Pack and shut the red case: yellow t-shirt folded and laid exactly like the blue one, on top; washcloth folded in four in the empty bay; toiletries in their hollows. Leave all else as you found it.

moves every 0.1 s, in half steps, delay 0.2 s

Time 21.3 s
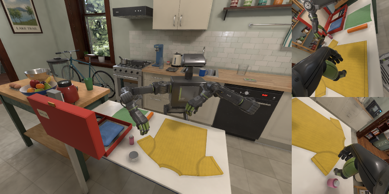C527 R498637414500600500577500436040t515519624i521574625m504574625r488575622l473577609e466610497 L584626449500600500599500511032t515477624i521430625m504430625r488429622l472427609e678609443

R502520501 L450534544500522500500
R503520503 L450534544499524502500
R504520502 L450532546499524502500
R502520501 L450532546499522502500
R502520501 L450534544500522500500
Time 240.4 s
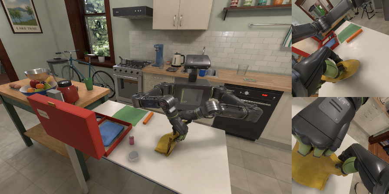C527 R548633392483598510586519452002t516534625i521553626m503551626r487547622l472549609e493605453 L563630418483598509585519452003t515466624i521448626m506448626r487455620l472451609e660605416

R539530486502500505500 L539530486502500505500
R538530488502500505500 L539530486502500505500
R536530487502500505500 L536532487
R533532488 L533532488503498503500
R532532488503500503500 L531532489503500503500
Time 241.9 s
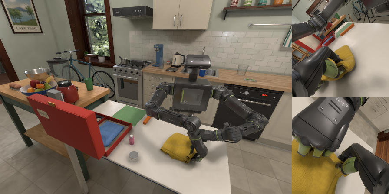C527 R572658383471594516582534454002t516534625i521553626m503551626r487547622l472549609e515612439 L586655409471594517582534454003t515466624i521448626m506448626r487455620l472451609e682626423

R502508501502500505500 L503508499502498505500
R502502501 L502502501
hold
hold
hold
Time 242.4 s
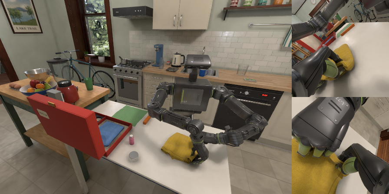C527 R573661382467593518581537455002t516534625i521553626m503551626r487547622l472549609e519613438 L587658408467593518581538455003t515465624i521448626m506448626r487455620l472451609e683629425

hold
hold
R497498503
hold
R497500501
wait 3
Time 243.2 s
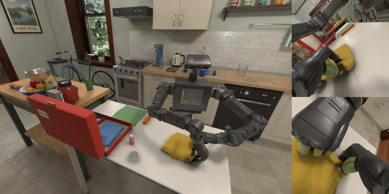C527 R573661382467593518581537455002t516534625i521553626m503551626r487547622l472549609e518613438 L587658408467593518581537455003t515465624i521448626m506448626r487455620l472451609e683629425

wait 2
R501498503t505546474m503486492
R504498502t503534484i499486493m502496496r499508501l498507501
R504498502t500505497i500509499m501513500r499522502l497519502
R504498500t499482500i499523500m501524500r499528500l499527501
R504498500499500497500t498476500i499521499m501520499r500520499l502524499
R504498500497500492500t499476500i498520499m501518499r502509498
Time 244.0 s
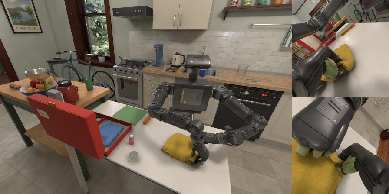C527 R574661382467593518581537455007t516536624i522559626m503559626r486562624l469562611e519613438 L587658408467593518581537455003t515465624i521448626m506448626r487455620l472451609e683629425

R504500500494500489500t500491500m501509500r501506499l502507498
R503500499494500489500t500499500i499510500m500504500l501503499
R502500501493500490500e485500504
R504500500495500491500i500506501
R504500500497500492500i501504501
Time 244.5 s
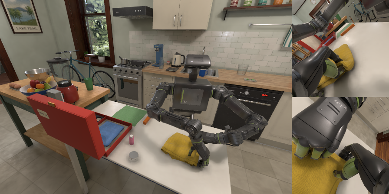C527 R575661381475596514583529453051t515513624i520580624m504580625r487579622l472582609e517615439 L587658408467593518581537455003t515465624i521448626m506448626r487455620l472451609e684629425

R504500500496500494500
R504500500496500494500
R504500500496500494500i500501500
R504498500i500499500
R503498499497500497500
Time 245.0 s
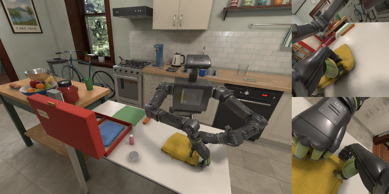C527 R577661381481597511585522453052t515514624i521583625m504580625r487580622l473582609e514616440 L587658408467593518581537455003t515465624i521448626m506448626r487455620l472451609e684629425

R503498499i500498500
Ri500497500
hold
R499494502
R502486501
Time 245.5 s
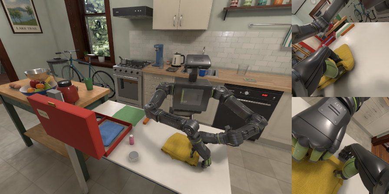C527 R578661380483598509586519452051t515514624i521580625m504580625r487580622l473582609e514617440 L587658408467593518581537455003t515465624i521448626m506448626r487455620l472451609e684629425

R502478501
R502476501
R502476501
R502476501
R501474503499500497500
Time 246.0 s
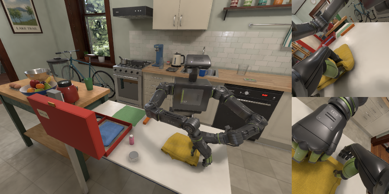C527 R578657380483598509586519452051t515514624i521580625m504580625r487580622l473582609e514615440 L587658408467593518581537455003t515465624i521448626m506448626r487455620l472451609e684629425

R490470507496500494500
R476464509495500491500
R469462511494500489500
R468466514494500489500
R458480521495500491500
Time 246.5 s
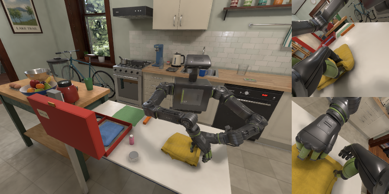C527 R576649381488599507586514452051t515514624i521580625m504580625r487580622l473582609e511613441 L587658408467593518581537455003t515465624i521448626m506448626r487455620l472451609e684629425

R444492528496502494500
R438498532496502494500
R438498532496502494500
R440500533498502495500e448504545
R440498533498502495500
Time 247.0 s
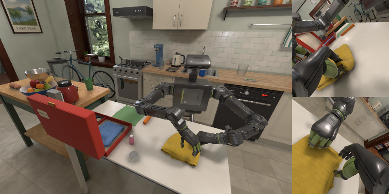C527 R562646387496600502587505450051t515514624i521580625m504580625r487580622l473582609e497615450 L587658408467593518581537455003t515465624i521448626m506448626r487455620l472451609e684629425

R440498533498502495500
R440500533498502495500
R440500533498502495500
R443498530498502495500
R465498520
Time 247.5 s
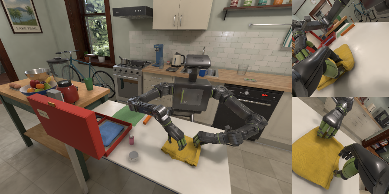C527 R546646395501600499586499448051t515514624i521580625m504580625r487580622l473582609e483617463 L587658408467593518581537455003t515465624i521448626m506448626r487455620l472451609e684629425

R489498506498500499500
R502498501
hold
hold
hold
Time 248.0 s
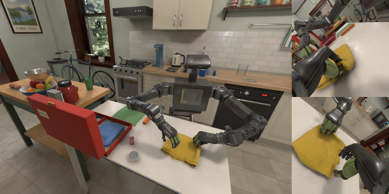C527 R540646398503600498585496448051t515514624i521580625m504580625r487580622l473582609e478618471 L587658408467593518581537455003t515465624i521448626m506448626r487455620l472451609e683629425

R504498502
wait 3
R499504508t500505500i500495500m500496500r500495500l500495500
R494510515499498497500
R489512519m500496500
R489512519499498497500t501509499i500496500
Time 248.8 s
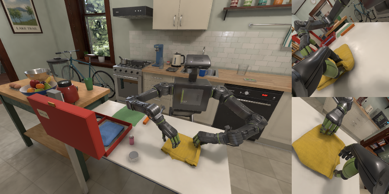C527 R540647398503600498585496448049t515515624i521578625m504579625r487579622l473581609e478618471 L587658408467593518581537455003t515465624i521448626m506448626r487455620l472451609e683629425

R492512518499498497500t500501500i500499500m500501500
R492514518497498497500t501509499i500495500m500498500
R492512518t500497500i500501500m500499500
R491512520499498497500
R492512518
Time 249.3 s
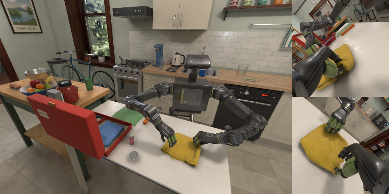C527 R537651403506600497586493450036t515523624i521573625m504575625r487575622l472577609e475621477 L587658408467593518581537455003t515465624i521448626m506448626r487455620l472451609e683629425

R493514516498498499500
R495514511
R499516506
R502516501
R502516501
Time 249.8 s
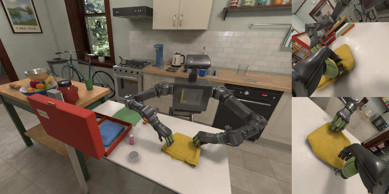C527 R535655407508600495587491451039t515520624i521574625m504574625r487575622l472577609e473622482 L587658408467593518581537455003t515465624i521448626m506448626r487455620l472451609e683629425

R502516501
R502514501
R502512501
R502508501
R502506501
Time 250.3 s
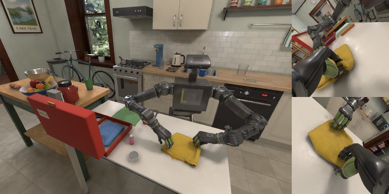C527 R535660407508600495587491451039t515520624i521574625m504574625r487575622l472577609e473624483 L587658408467593518581537455003t515465624i521448626m506448626r487455620l472451609e683629425

R501506503
R501508503
R502506501
R502504501
hold
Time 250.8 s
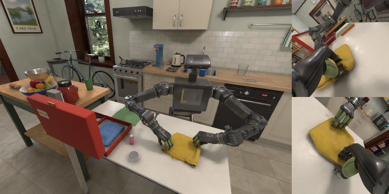C527 R535662407508600495587491451039t515520624i521574625m504574625r487575622l472577609e473625483 L587658408467593518581537455003t515465624i521448626m506448626r487455620l472451609e683629425

Rt499500501
hold
Rt499504500i500495500m500496500r500495500l500494500
R502504501499500497500t500505500
Rt500505500i500495500m500496500r500495500l500494500
R504504500499500497500t500505500i500495500m500496500r500495500l500495500
R507504499499500497500t500505500i500495500m500496500r500495500l500495500
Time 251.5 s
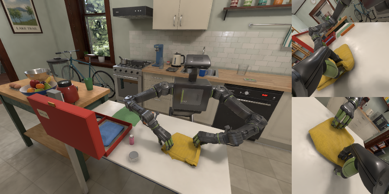C527 R535662407508600495587491451035t515521625i521571625m504571625r487571622l472573609e473625483 L587658408467593518581537455003t515465624i521448626m506448626r487455620l472451609e683629425

R507506499498500495500t500506500i500494500m500496501r500495500l500495500e499498502
R507506499498500495500t500506500i500494500m500496501r500495500l500495500
R506506501498500495500t500506500i500494500m500495500r500495500l500495500
R506506501496500494500t500506500i500494500m500494500r500495500l500495500
R506506501496500494500t500506500i500494500m500494500r500494500l500495500
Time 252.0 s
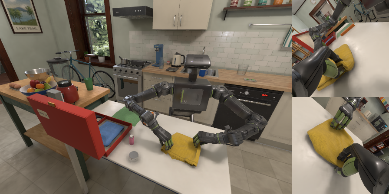C527 R536662406510599494586488451023t515526625i521563626m504566626r487564622l472565609e473624483 L587657408467593518581537455003t515465624i521448626m506448626r487455620l472451609e683629425

R507506499496500494500t500506500i500493500m500494500r500494500l500495500
R505506498495500491500t500506499i500493499m500494499r500494500l500495500
R504506500494500489500t500506500i500492499m500494500r500494500l500495500
R504506502493500486500t500505500i500493499m500494500r500494500l501495500
R502504501493500486500t500505500i500493498m500494500r500494500l501495500
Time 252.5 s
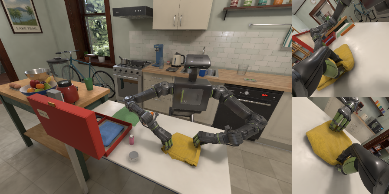C527 R537662405516598491586481452006t515534625i521555626m504557626r487555622l472557609e473626485 L587658408467593518581537455003t515465624i521448626m506448626r487455620l472451609e683629425

R502506501495500491500t500507499m500493499l500495500
Rt500511497i499493498m500496498l500497500
Rt502528488i497484493m501492495
R501506503t505542476i496475487m501487492
Rt507545472i494474486m501485492
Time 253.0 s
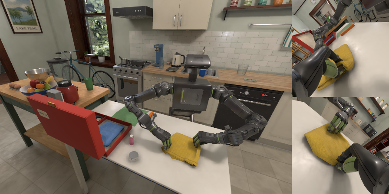C527 R538662405525596486583472453000t515538625i522552626m504551627r487547622l472549609e472627488 L587657408467593518581537455003t515465624i521448626m506448626r487455620l472451609e683629425

Ri493478488
Rt507543473i495475486
hold
hold
R502496501i496474485
R503490499
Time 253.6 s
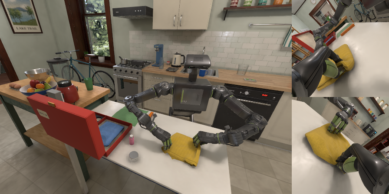C527 R538662405525596486584471453000t513541624i522549625m504552626r487547622l472549609e472627488 L587657408467593518581537455003t515465624i521448626m506448626r487455620l472451609e683629425

R504484500
R504482500
R504482500
R504482500
R504482500501500503500
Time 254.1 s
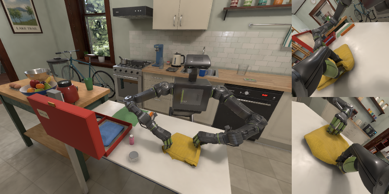C527 R538660405525596486583472453000t513542624i522550625m504553627r487547622l472549609e472627487 L587658408467593518581537455003t515465624i521448626m506448626r487455620l472451609e683629425

R504482500
R506482501
R509482500
R510484498
R509486495
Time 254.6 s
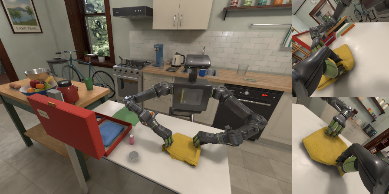C527 R539656405524596487584473453000t513542624i522550625m504553627r487547622l472549609e472625486 L587658408467593518581537455003t515465624i521448626m506448626r487455620l472451609e683629425

R509484495
R510484498
R510484498
R510486498
R511490496499500497500
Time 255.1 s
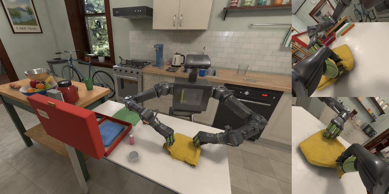C527 R541652403524596487584473453000t513542624i522550625m504553627r487547622l472549609e473625483 L587658408467593518581537455003t515465624i521448626m506448626r487455620l472451609e683629425

R513494495498500495500
R516494494496500494500
R516494494495500496500
R516496494495500496500
R515496496498500495500
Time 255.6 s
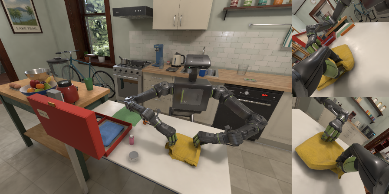C527 R544650402527595485583469453000t513542624i522550625m504553627r487547622l472549609e474625481 L587658408467593518581537455003t515465624i521448626m506448626r487455620l472451609e683629425

R510496498
R503498499498500499500
hold
hold
hold
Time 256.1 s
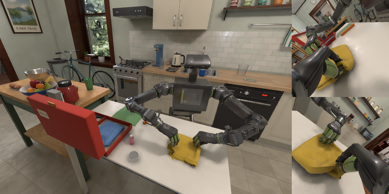C527 R547649400530594483582466454000t513542624i522550625m504553627r487547622l472549609e475626480 L587658408467593518581537455003t515465624i521448626m506448626r487455620l472451609e683629425

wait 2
R507496499
R513496495
R516496494
R516496494
R513496495
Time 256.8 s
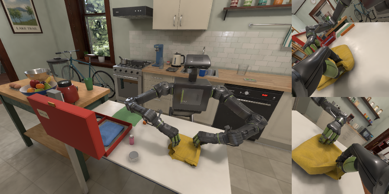C527 R549649399530594483582466454000t513542624i522550625m504553627r487547622l472549609e475627479 L587658408467593518581537455003t515465624i521448626m506448626r487455620l472451609e683629425

R513498495
R514498493
R514496493e506496485
R512500497499500497500e503498493
R512504499498500495500
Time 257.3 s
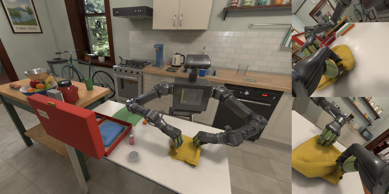C527 R552649397530594483582466454000t513542624i522550625m504553627r487547622l472549609e477627476 L587658408467593518581537455003t515465624i521448626m506448626r487455620l472451609e683629425

R510508498496500494500
R509508495496500494500
R511508496496500494500
R510508498
R504510502497500497500
